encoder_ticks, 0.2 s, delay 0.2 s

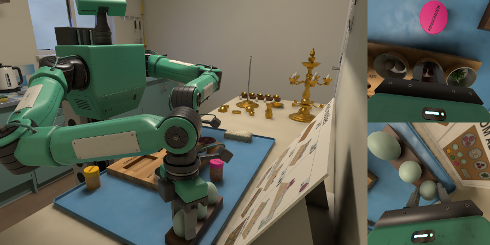R joints 67 46 -55 73 -111 101 -40, 695 -420 43, 1 1 -100, 86 -50 0, 44. L joints 84 -6 -88 72 -97 90 79, 561 -174 35, 1 0 -100, 0 -100 0, 27. Torso joints 551. Camera 908 -773 401, -49 82 -32, 86 51 -1
2808,2572,1422,2880,788,3197,1596,44,2999,1976,1042,2873,939,3074,2941,27,551

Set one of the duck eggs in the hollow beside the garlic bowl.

2815,2570,1420,2878,787,3207,1597,41,3003,1977,1046,2874,942,3079,2941,25,551
